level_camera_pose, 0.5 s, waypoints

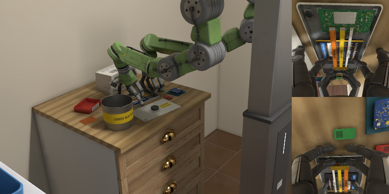R -10 730 1655, 0 100 0, 64 0 -77, 23, tips 19 -20 131, 18 19 131, -18 19 131, -18 -19 131. L -100 715 1581, 20 96 18, -64 -1 77, 126, tips 19 90 138, 18 -90 139, -18 -38 147, -18 43 148. Base. Camera 1628, -2 41 91, 100 6 0
R497682664500600500564500423023t500500500i500500500m500500500r500500500 L475679645520596518436499577126t500500500i500500500m500500500r500500500 B500500500

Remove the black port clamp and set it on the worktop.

R497683664500600499564499423011t500507500i500495500m500495500r500505500 L476684645519597517436500577126m500508502r500500501
